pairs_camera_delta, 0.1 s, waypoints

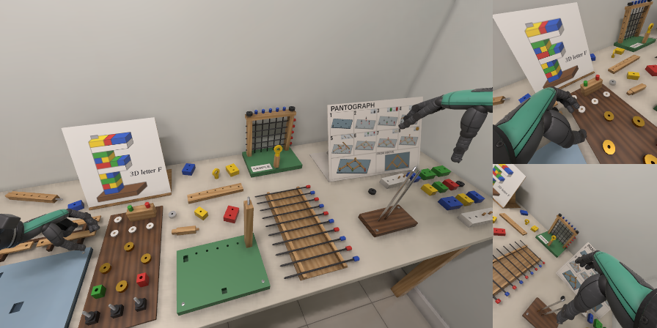R 397 -54 450, -7 68 73, -44 -68 59, 96, tips 15 -12 123, 21 106 124, 4 106 125, -13 107 122, -28 104 102. L -435 198 565, 48 67 57, 4 63 -78, 43, tips 15 -18 125, 24 -76 126, 6 -75 125, -10 -40 66, -21 -39 60. Base. Head 0 35. Camera 1355, 0 -77 -64

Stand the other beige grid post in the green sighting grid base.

R: position x=+1 y=+0 z=+0 rotation rx=-0.2 ry=+0.1 rz=+0.3 | L: position x=+0 y=-1 z=+0 rotation rx=+0.1 ry=+0.2 rz=+0.1 grip=+1 thumb thumb_x=+0 thumb_y=+1 thumb_z=+0 index index_x=+0 index_y=+0 index_z=+0 middle middle_x=+0 middle_y=+0 middle_z=+0 ring ring_x=+0 ring_y=+0 ring_z=-1 little little_x=+0 little_y=+0 little_z=-2 | base forward=-25 left=+120 turn_left=-4.1 | head pan=-0.9 tilt=+0.3
